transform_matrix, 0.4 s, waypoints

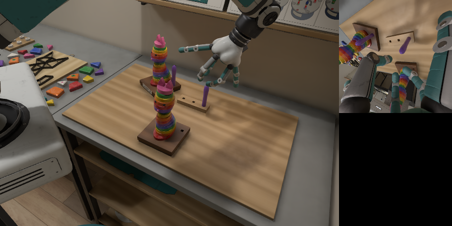R 643 76 159, -33 34 -88, -71 -71 -1, 36, tips 0 -26 147, 112 -37 129, 15 21 146, -15 21 146, -113 -37 129. Base. Camera 157 -409 570, 44 62 -65, 83 -56 3
matrix: 0.625 -0.706 -0.335 0.643 -0.618 -0.709 0.341 0.076 -0.478 -0.006 -0.878 0.159; gripper: 0.036; thumb: 0.000 -0.026 0.147; index: 0.112 -0.037 0.129; middle: 0.015 0.021 0.146; ring: -0.015 0.021 0.146; little: -0.113 -0.037 0.129
base: 0.000 0.000 0.000

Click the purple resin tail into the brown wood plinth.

matrix: 0.603 -0.730 -0.322 0.658 -0.636 -0.684 0.359 0.078 -0.482 -0.012 -0.876 0.138; gripper: 0.037; thumb: 0.000 -0.027 0.146; middle: 0.016 0.021 0.147; ring: -0.015 0.022 0.147; little: -0.113 -0.037 0.130
